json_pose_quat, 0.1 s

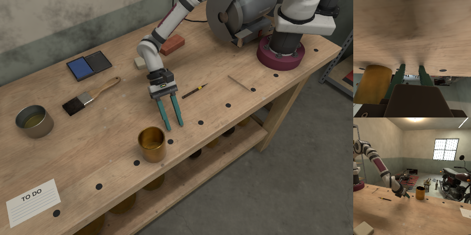R 393 -353 15, 56 39 -73, -57 82 0, 31. Camera 813 -266 650, -57 -11 -81, -16 99 -2
{"arm": {"position": [0.393, -0.353, 0.015], "rotation": [0.349, -0.276, 0.889, 0.108], "gripper": 0.031}}

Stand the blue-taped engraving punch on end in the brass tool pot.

{"arm": {"position": [0.393, -0.352, 0.015], "rotation": [0.348, -0.276, 0.889, 0.108], "gripper": 0.006}}
